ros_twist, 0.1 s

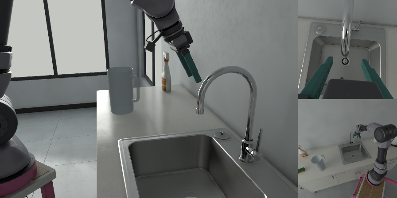R 671 -470 340, 33 -31 -89, -70 -71 -2, 62. Camera -58 -802 539, 78 54 -33, 56 -83 -2

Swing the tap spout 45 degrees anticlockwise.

twist: {linear: {x: 0.083, y: -0.045, z: -0.114}, angular: {x: -0.04, y: 0.10, z: 0.02}}
gripper: {position: 0.062}
